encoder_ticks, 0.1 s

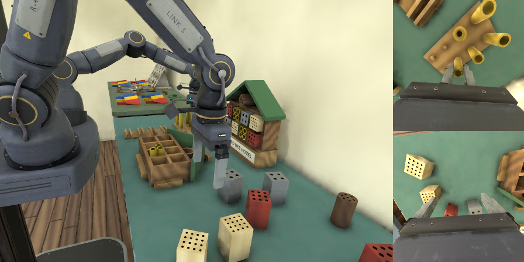R joints 5 25 -16 105 -17 46 -8, 423 -346 937, 0 0 -100, -1 100 0, 110. L joints 17 64 22 54 -44 68 -34, 634 283 864, 0 0 -100, 70 71 0, 23. Torso joints 542. Base. Camera 223 -758 1201, 36 87 -35, 93 -36 4
2103,2329,1866,3243,1855,2569,1953,110,2244,2771,2300,2664,1552,2823,1666,23,542,0,0,2048

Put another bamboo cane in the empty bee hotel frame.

2103,2330,1866,3243,1855,2570,1953,110,2244,2771,2300,2664,1552,2824,1666,16,542,0,0,2048
